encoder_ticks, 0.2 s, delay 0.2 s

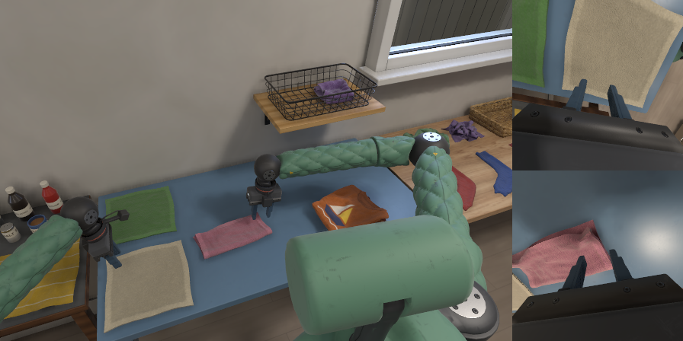R joints 92 44 -97 117 -89 78 -102, 674 -104 837, 0 11 -99, -10 -99 -11, 43. L joints 78 72 -74 119 95 -88 -46, 648 378 883, 0 -17 -99, -100 4 0, 39. Torso joints 534. Base. Camera -73 221 1714, 71 -29 -64, -39 -92 -1
3097,2552,949,3381,1032,2941,890,43,2932,2866,1201,3401,3128,1047,1528,39,534,0,0,2048

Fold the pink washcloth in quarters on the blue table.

3089,2549,947,3377,1029,2943,798,43,2924,2912,1207,3410,3124,1035,1482,39,534,0,0,2048
